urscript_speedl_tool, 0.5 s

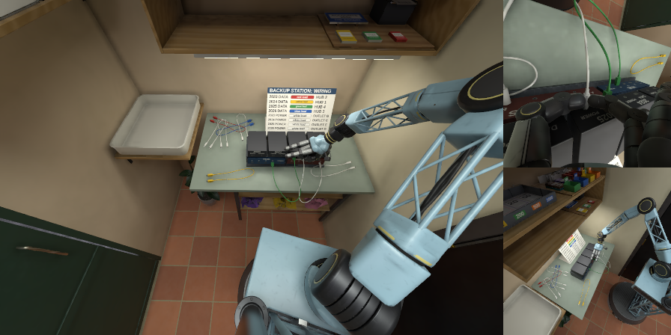R 282 793 583, -51 86 -3, -86 -51 -3, 2, tips 0 -15 157, 30 124 158, 0 11 160, -30 111 168. Base. Camera 896, 0 83 55, 100 0 0

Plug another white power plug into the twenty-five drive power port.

speedl(in_tool([-0.006, 0.000, 0.000, 0.00, 0.00, 0.00]), a=5)
rq_move(255)
set_thumb([0.000, 0.000, 0.000])
set_index([0.000, 0.000, 0.000])
set_middle([0.000, 0.000, 0.000])
set_ring([0.000, 0.000, 0.000])
set_base([0.000, 0.000, 0.000])
